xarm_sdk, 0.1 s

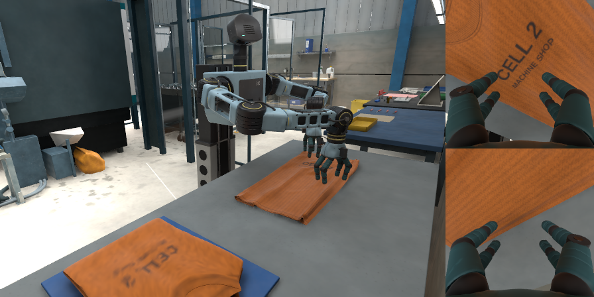R 532 -97 85, -1 0 -100, 53 85 -1, 68, tips 18 -43 131, 19 42 131, -19 42 131, -19 -42 131. L 365 134 86, 0 0 -100, 59 -81 0, 69, tips 19 43 131, 19 -43 131, -19 -43 131, -19 43 131. Base. Camera 794 -1022 486, -61 73 -31, 77 64 -2
right.set_servo_cartesian([531.7, -97.0, 85.4, -179.6, -0.3, 148.2])
right.set_gripper_position(521)
right.move_thumb(18.4, -42.5, 131.0)
right.move_index(18.6, 42.2, 130.8)
right.move_middle(-18.6, 42.2, 130.9)
right.move_ring(-18.6, -42.4, 131.0)
left.set_servo_cartesian([364.7, 133.8, 85.6, -179.8, 0.0, 35.8])
left.set_gripper_position(525)
left.move_thumb(18.6, 42.5, 130.9)
left.move_index(18.6, -42.6, 131.2)
left.move_middle(-18.6, -42.6, 131.1)
left.move_ring(-18.6, 42.6, 131.1)
base.move(0.0, 0.0, 0.0)

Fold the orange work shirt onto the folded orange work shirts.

right.set_servo_cartesian([526.9, -63.4, 81.2, -179.8, -0.4, 158.0])
right.set_gripper_position(524)
right.move_thumb(18.4, -42.2, 130.9)
right.move_index(18.6, 42.5, 130.8)
right.move_middle(-18.6, 42.5, 130.9)
right.move_ring(-18.6, -42.5, 131.0)
left.set_servo_cartesian([337.5, 101.3, 82.1, -180.2, 0.4, 25.0])
left.set_gripper_position(529)
left.move_thumb(18.6, 42.1, 130.9)
left.move_index(18.6, -43.0, 131.2)
left.move_middle(-18.6, -42.3, 131.1)
left.move_ring(-18.6, 43.0, 131.1)
base.move(-0.2, 0.0, 0.0)
